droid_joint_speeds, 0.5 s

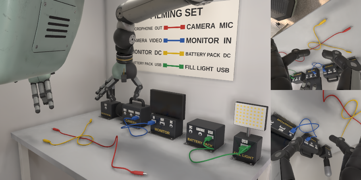R joints 92 22 -101 85 -69 -9 45, 633 -77 179, 26 8 -96, -30 95 -1, 65, tips 0 -42 145, 23 103 129, 0 40 147, -23 103 129. L joints 102 44 -117 108 -58 1 -1, 531 189 167, 12 -17 -98, 90 44 3, 25, tips 0 23 129, 23 -99 133, 0 -20 130, -23 -103 129. Torso joints 862. Base. Camera -280 -318 395, 96 21 -20, 21 -98 0

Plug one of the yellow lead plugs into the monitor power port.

[0.08, 0.26, -0.01, 0.57, 0.07, 0.11, -0.66, 0.73, 0.000, 0.024, -0.004, 0.000, -0.004, 0.003, 0.000, -0.033, -0.006, 0.000, -0.002, 0.002, -0.07, -0.29, -0.34, -0.42, 0.12, 0.14, -1.19, 0.80, 0.000, 0.000, 0.000, 0.000, 0.001, 0.001, 0.000, -0.003, 0.000, 0.000, 0.000, -0.002, -0.003, 0.000, 0.000, 0.000]
